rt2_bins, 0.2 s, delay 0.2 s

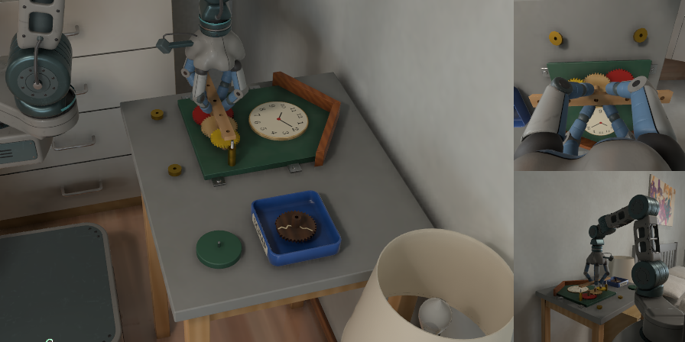R 497 -147 84, 0 0 -100, 70 71 0, 29, tips 0 -26 157, 28 0 156, 0 23 156, -24 0 157. Base. Camera 256 -1266 937, 21 71 -67, 97 -25 4

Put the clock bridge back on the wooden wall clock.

0 128 128 128 128 128 128 231 128 128 128 128 127 129 127 128 128 128 127 128 128 128 128
